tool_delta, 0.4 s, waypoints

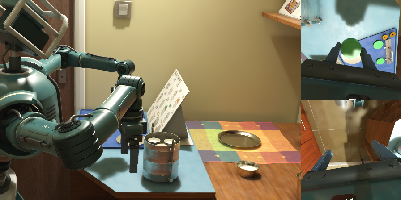R -35 522 1074, 0 100 1, -26 -1 97, 110. L -82 615 1674, -1 100 1, -87 -1 49, 54. Base. Camera 797, 1 31 95, 100 -5 0

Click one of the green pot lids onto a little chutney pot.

R500500500 L556368458501500481490 B500500500
